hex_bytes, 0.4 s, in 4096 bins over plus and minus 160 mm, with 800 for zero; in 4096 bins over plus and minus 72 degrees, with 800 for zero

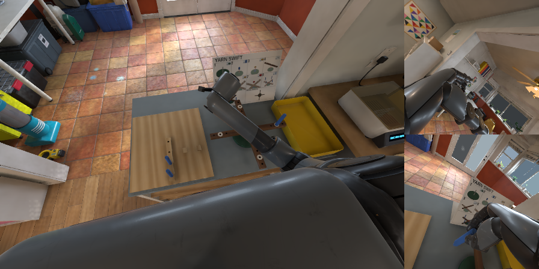R 91 531 477, -1 100 4, 26 -3 97, 8, tips 16 35 123, 25 59 124, 6 59 124, -14 42 57. L -537 5 204, -10 -1 100, 97 24 10, 96, tips 17 13 122, 29 -106 123, 6 -107 125, -18 -107 121. Base. Head -13 62. Camera 778, 0 88 48, 100 0 0

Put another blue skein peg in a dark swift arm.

502B898AC7F17F493BFFF800800800800800800800800800800800800800800800800800800000800800800800800800800800800800800800800800800800800
